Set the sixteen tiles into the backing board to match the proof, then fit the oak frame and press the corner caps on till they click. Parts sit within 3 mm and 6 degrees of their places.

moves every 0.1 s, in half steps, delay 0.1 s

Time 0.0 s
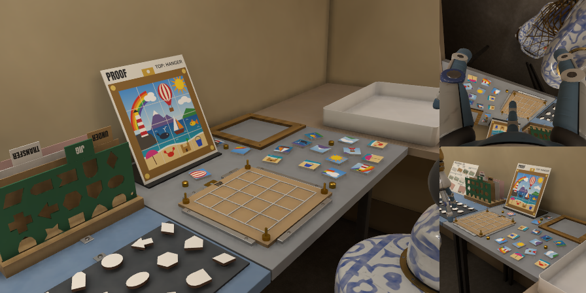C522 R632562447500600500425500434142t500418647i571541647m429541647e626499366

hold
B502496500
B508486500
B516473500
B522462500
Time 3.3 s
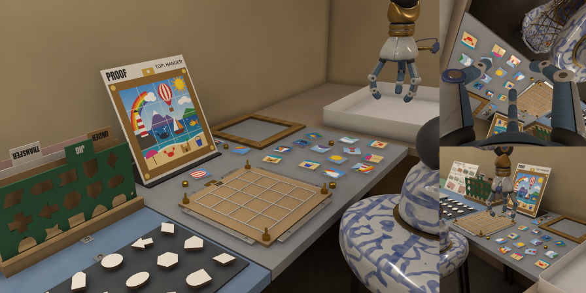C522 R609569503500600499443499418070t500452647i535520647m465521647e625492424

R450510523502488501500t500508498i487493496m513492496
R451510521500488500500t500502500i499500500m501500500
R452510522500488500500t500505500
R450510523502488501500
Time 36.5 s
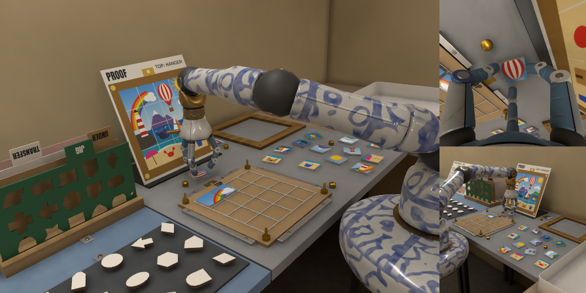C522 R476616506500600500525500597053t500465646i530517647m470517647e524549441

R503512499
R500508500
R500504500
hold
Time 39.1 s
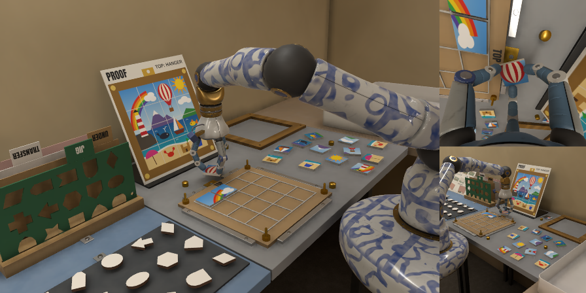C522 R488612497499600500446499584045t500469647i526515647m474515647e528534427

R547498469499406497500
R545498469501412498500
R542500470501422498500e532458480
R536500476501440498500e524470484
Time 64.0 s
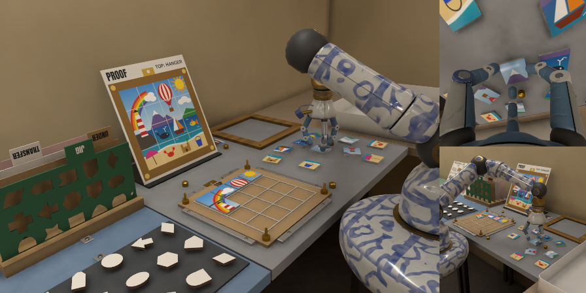C522 R573618541500600499506501600052t500466647i530517647m470517647e544533469

R500508500
hold
hold
Rt500504500i497498500m503498500
Rt500506500i495497500m505497500
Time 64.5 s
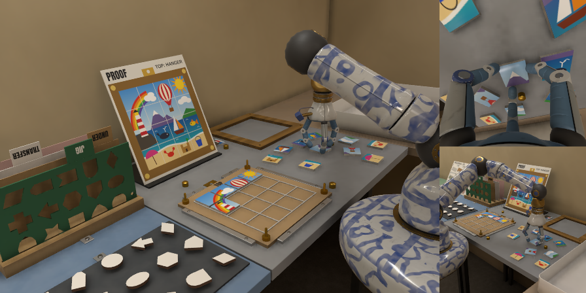C522 R573619541500600500506500600052t500466647i529517647m470517647e544533469

Rt500506500
Rt500506500i495497500m505497500
Rt500502499i498499499m502499499
Rt500505498i494497498m506497498
Rt500508497i490494496m511494496
hold
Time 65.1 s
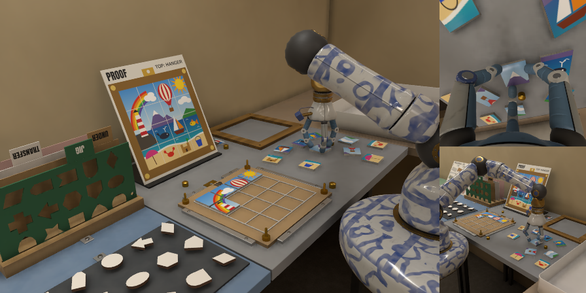C522 R573619541500600500506500600045t500471647i527516647m472516647e544533469

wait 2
R497484497
R488468487500504500500e492488477
R461464458500518500500e474486446
R432472427500534500500e461484415
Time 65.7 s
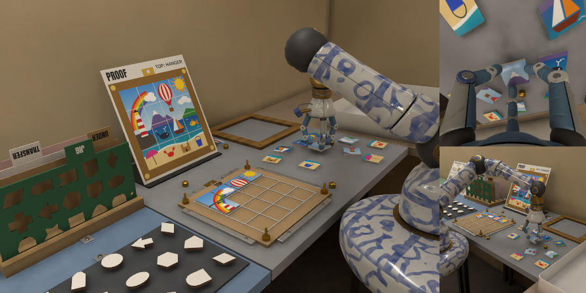C522 R571615539500600500509500600045t500471647i527516647m472516647e543532467

R416484410500544500500e455490398
R411494404500552500500e455500391
R410498403498556499500e460510391
R410498403498560499500e467516390
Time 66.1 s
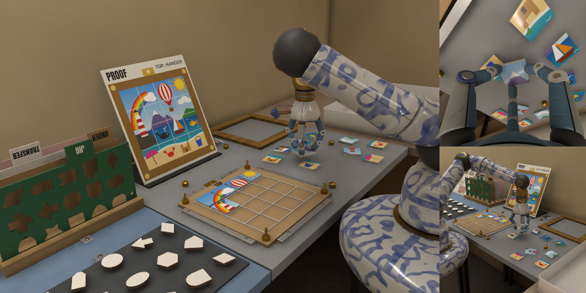C522 R552612520500600501542500591045t500471647i527515647m473516647e534530446

R411500404498562499500e475522391
R411500404500562500500e482524394
R411500404499562502500e490528397
R410500403499562502500e496530402
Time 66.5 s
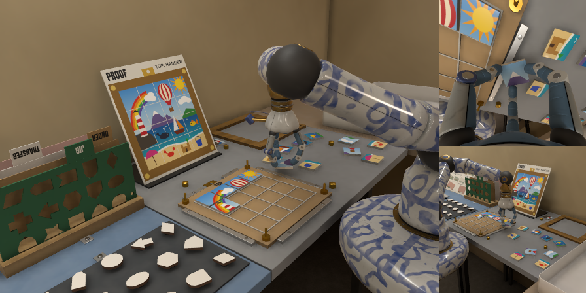C522 R533612499500600501578499562045t500471647i527515647m473516647e528534422

R410502403497560501500e502532408
R411500406497556501500e508530417
R417500411497548501500e510528426
R424500420499540502500e511524440
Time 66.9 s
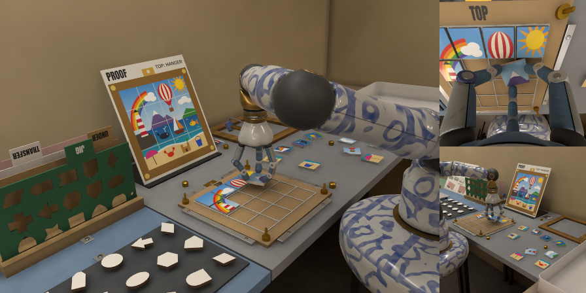C522 R513612479500600500597500524045t500471647i527515647m473516647e528541401

R440502439499530502500
R461504458497518501500
R480506479498508499500
R494508493500504500500
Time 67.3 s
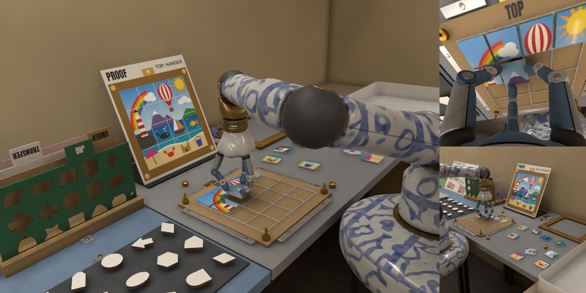C522 R502612467500600500600500505045t500471647i527515647m473516647e530545391

R500508500
R501504503499500502500
hold
R500500500
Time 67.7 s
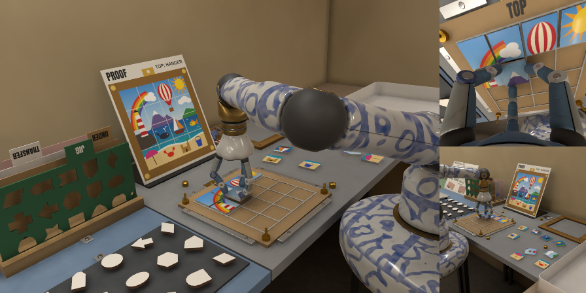C522 R502614467500600500600500504045t500471647i527515647m473516647e530546390

hold
hold
R503502499
R504504500
R503506499
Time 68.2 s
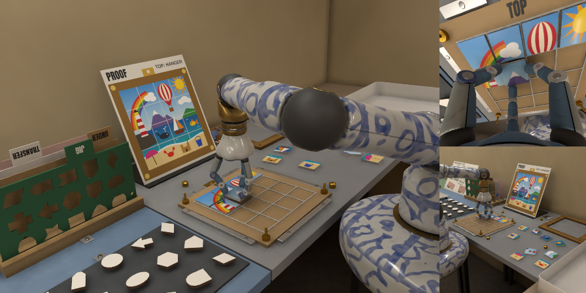C522 R502614466500600500600500504045t500471647i527515647m473516647e530546390

R502508501
R500508500
R500506500
R500504500
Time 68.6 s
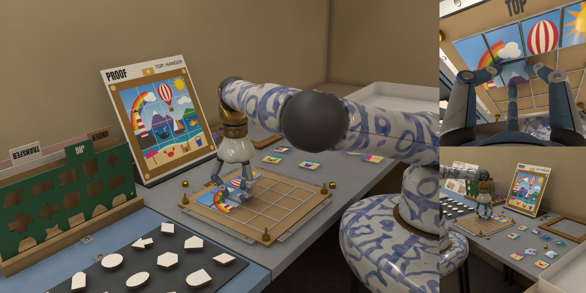C522 R502616466500600500600500504045t500471647i527515647m473516647e530546390

R502504501
hold
R500500500
hold
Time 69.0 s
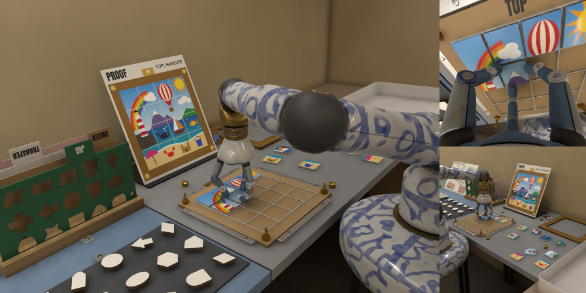C522 R502617466499600500600501504045t500471647i527516647m473516647e530547390

hold
Rt500507498i491495497m509495497
Rt500502499i496498498m504497498
Rt500496499i501501499m499500499
Rt500494499i503502499m497502499
Rt500494500i504502500
Ri503502500
Ri502501500m498501500
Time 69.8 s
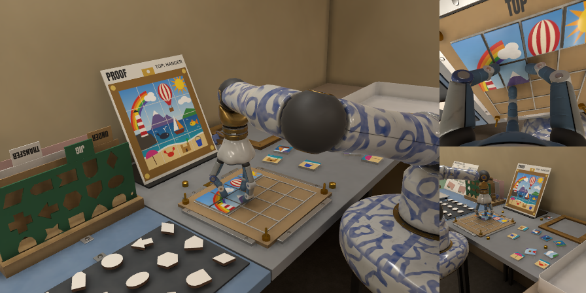C522 R502617466500600500600500504052t500466646i529517646m471517646e530547390

R500498500
R500496500t500496500i503502500m496502500
R500492500
R507484505t500497500e501496503
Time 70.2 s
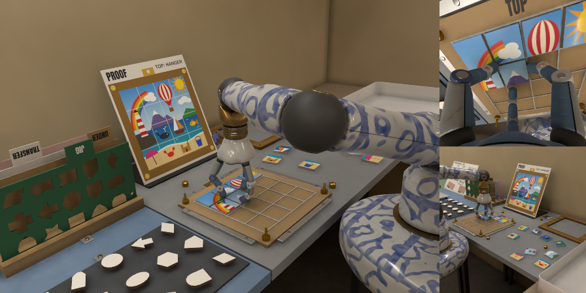C522 R502616466500600500600500504058t500463647i532518646m468519646e530547390

R518474514500498500500e501490507
R543472532500494500500e500482517
R575478556500492500500e495476535
R595490570499488497500e491474548
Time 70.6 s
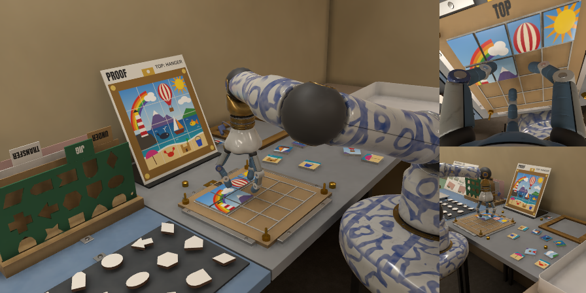C522 R509611471499600500600501507062t500461647i533519646m466520646e530544392

R601496575501486498500e491472561
R603498576501484498500e489476569
R605500577501482498500e490478578
R605500577501482498500e495478587
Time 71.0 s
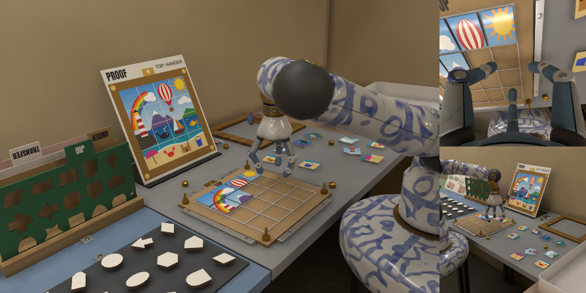C522 R531610487499600500598501518062t500461647i533519646m466520646e529538404

R603500576501482498500e501476593
R603500576501480498500e505478599
R604500579501480498500e512480604
R604500579501482498500e519484607
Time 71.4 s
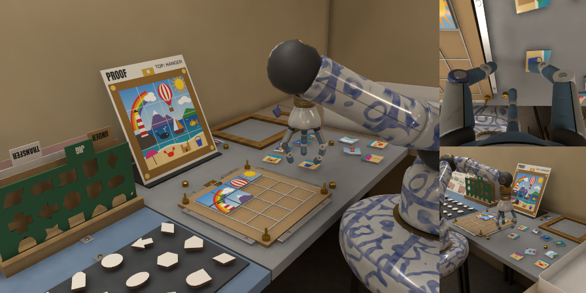C522 R553610503499600499595501532062t500461647i533519646m466520646e529533425

R603498576503482499500e528488608
R601498575502482501500e535492607
R603500576503484499500e543496608
R599504574501486498500e548500601
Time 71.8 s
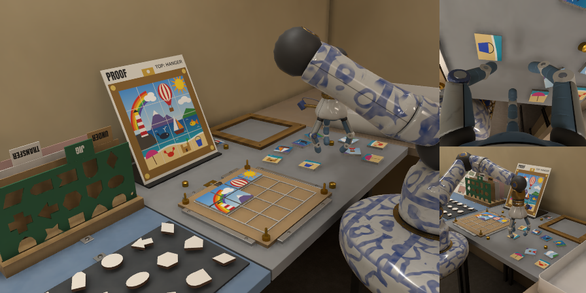C522 R576610520499600499590501544062t500461647i533519646m466520646e535530449

R592506567501488498500e550506591
R572512553503492499500e541510570
R545518533503496499500e525512545
R523518518502498501500e511512526
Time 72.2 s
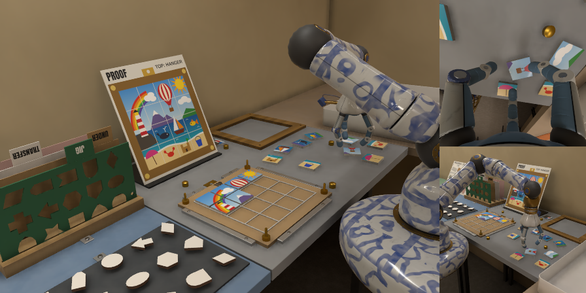C522 R593612532500600499586501551062t500461647i533519646m466520646e545531468

R508516507e503508510
R500510500t500505500i496498500m504498500
R498504499501500498500
R500500500t500504500i497498500
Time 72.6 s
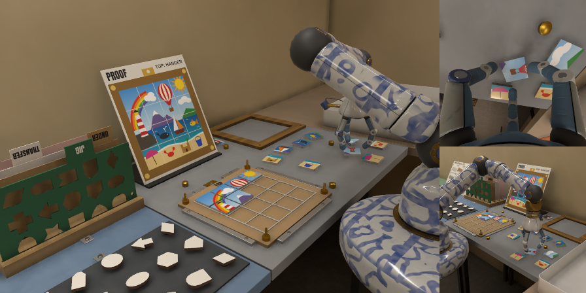C522 R595615534499600500586501552059t500463647i532519646m467519646e547532472

Rt500503499i496497499m504497499
Rt500500501i500499500m501499500
Rt500499500
Rt500499501i501501501
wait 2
R500508500
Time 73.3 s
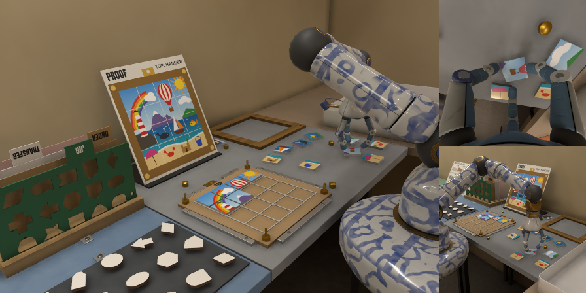C522 R595615534500600500586500552053t500465647i530517647m470517646e547533472

R500516500
R500518500
R500514500
R500508500
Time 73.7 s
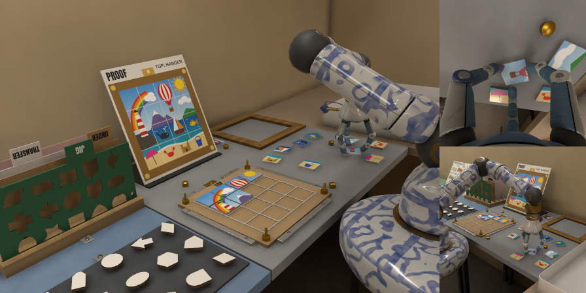C522 R595618534500600500586500552053t500465647i530517647m470517646e546534472

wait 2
Rt500504500i497498500m502499501
Rt500506500i495497500m504498501
Rt500506499m504498500
Rt500506500i495497500m505497500
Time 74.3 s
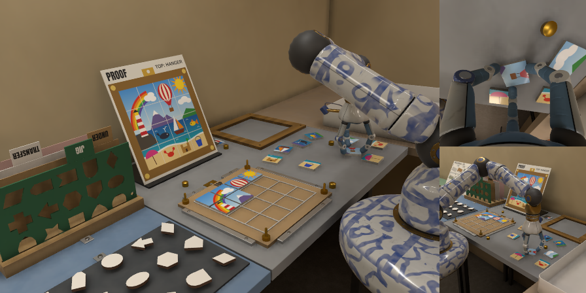C522 R595619534500600500586500552049t500468647i528516647m471516647e546534473

Rt500506499i499500499m501500499
Rt500503499i496498498m504498498
Rt500506498i491495497m509495497
Rt500507497i489493496m511493496
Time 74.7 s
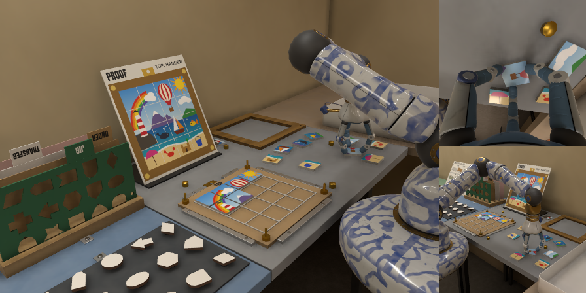C522 R595619534500600500586500552046t500471647i527516647m472516647e546534473

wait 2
R497482497500498500500
R489466491500496500500
R457464468500488500500e477476450
R422472443500476500500e460474417
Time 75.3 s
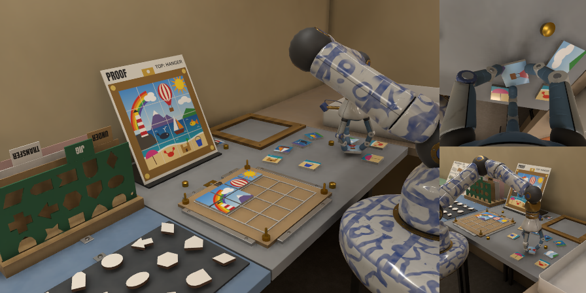C522 R594616533500600500585500553046t500471647i527516647m472516647e546532471

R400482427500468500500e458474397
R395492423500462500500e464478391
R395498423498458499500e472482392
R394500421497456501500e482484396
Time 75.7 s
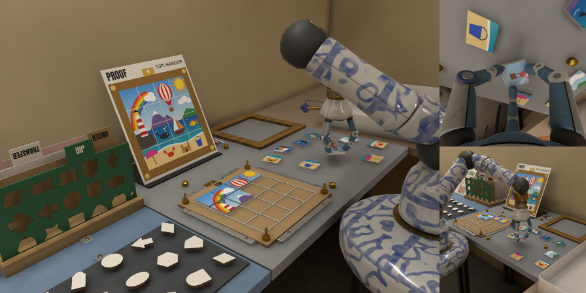C522 R575611519500600501571499570046t500471647i527516647m472516647e538526450

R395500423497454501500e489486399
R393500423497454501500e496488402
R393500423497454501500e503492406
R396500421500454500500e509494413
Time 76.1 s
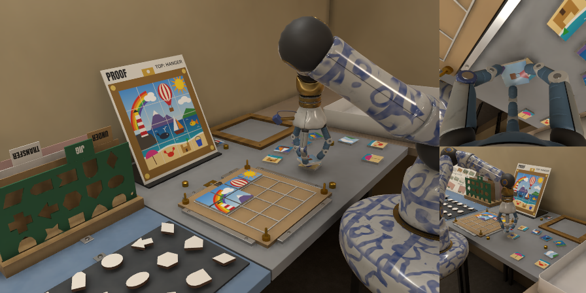C522 R552611503500600500544500590046t500471647i527516647m472516647e535523427

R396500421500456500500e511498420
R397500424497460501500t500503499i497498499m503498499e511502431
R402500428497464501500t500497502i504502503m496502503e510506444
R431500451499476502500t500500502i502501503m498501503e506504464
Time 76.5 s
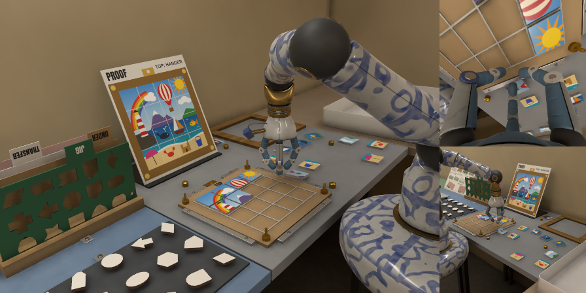C522 R529611486501600500512500599024t500479644i517510643m483510643e536523409

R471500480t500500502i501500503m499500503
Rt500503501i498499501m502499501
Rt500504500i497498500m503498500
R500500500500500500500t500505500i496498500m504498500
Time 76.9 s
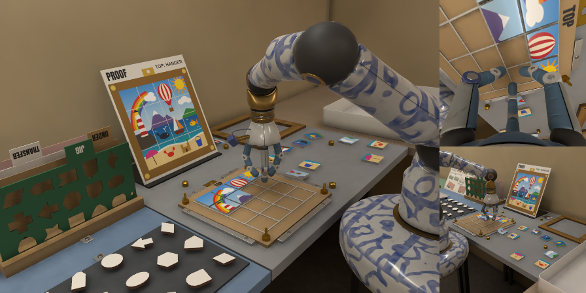C522 R520612480500600500502500600027t500479646i519511647m481511647e537524403

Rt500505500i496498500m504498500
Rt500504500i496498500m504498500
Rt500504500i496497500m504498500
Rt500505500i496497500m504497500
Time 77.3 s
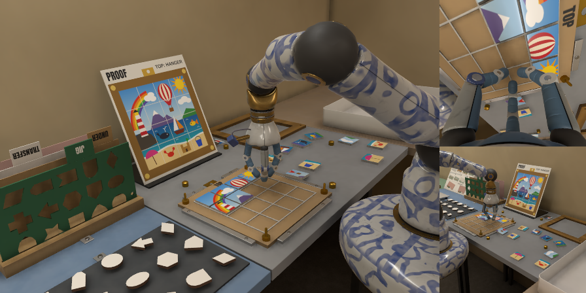C522 R520612479500600500501500600017t500484646i514509647m485509647e537524403

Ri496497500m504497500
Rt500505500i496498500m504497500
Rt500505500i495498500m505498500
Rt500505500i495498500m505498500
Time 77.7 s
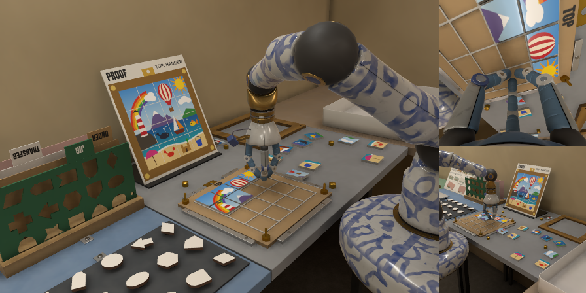C522 R520612479500600500502500600007t500489646i510506647m489506647e537524404

R504498501t500495500i503502500m497502500
R512494507500498500500t500488500i509505500m491505500
R527490518500496500500t500483500i514508500m486508500
R556492538500490500500t500482500i517509500m484509500
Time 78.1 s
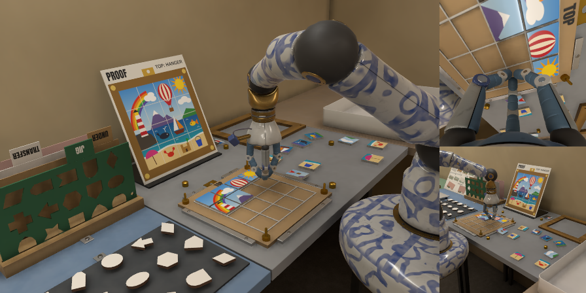C522 R521611480500600500501500600008t500488647i510506647m490506647e538523404

R583498557500484500500t500482500i517510500m483510500e506476554
R591504563500484500500t500485500i515508500m485508500e504480564
R583508555498486499500t500490500e505484562
R560514539500490500500m495503500e502492548
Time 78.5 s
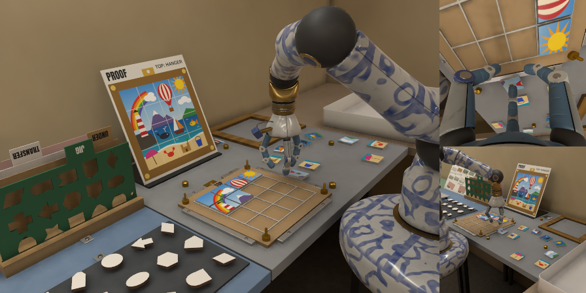C522 R537611490499600500491500600051t500466647i529517647m471517647e539519414

R534518522501494498500
R513518510
R504514501t500504500i496498500m503498500
R502508501t500503499i496498499m504498499
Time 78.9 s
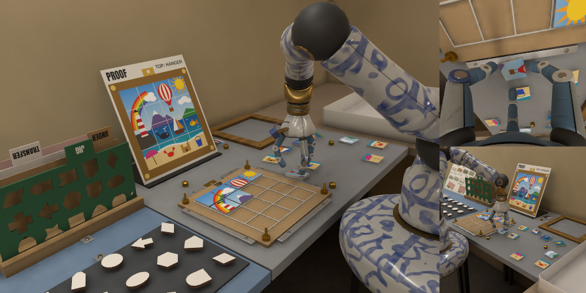C522 R545614496500600499486501599062t500461647i534519647m466520647e539518422

Rt500507499i491495498m509495498
Rt500501500i498499500m502499500
Rt500504499i495497499m504497499
Rt500499501i502501501m498501501
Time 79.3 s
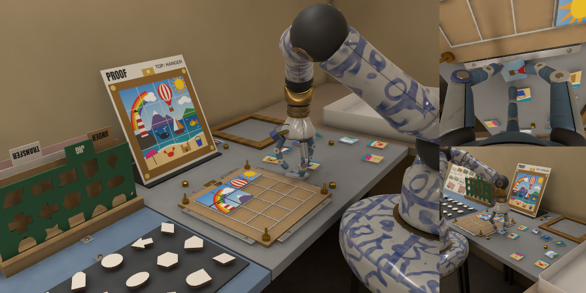C522 R545615496500600500486500599049t500466646i528516646m472516646e539518423

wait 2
Ri502501500
R501508498
R501516496500498500500
R501516496
